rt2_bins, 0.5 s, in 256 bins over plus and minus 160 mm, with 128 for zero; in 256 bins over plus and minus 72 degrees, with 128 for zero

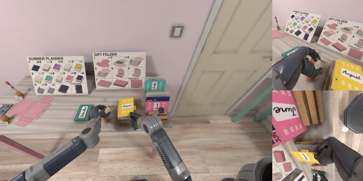R 499 -12 76, 79 57 -21, -10 -22 -97, 0, tips 14 41 123, 24 51 125, 4 51 125, -10 43 56, -22 42 51. L 533 147 83, 60 -48 -65, -70 -70 -13, 29, tips 15 -25 124, 24 -69 125, 6 -69 125, -10 -40 66, -21 -39 59. Base. Camera 114 -6 665, 71 -6 -70, -8 -100 0

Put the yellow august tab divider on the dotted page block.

0 129 131 125 115 134 127 255 128 128 128 128 128 128 128 128 128 128 128 128 128 128 128 128 128 128 128 128 128 177 128 128 128 128 128 128 128 128 128 128 128 128 128 128 128 128 128 128
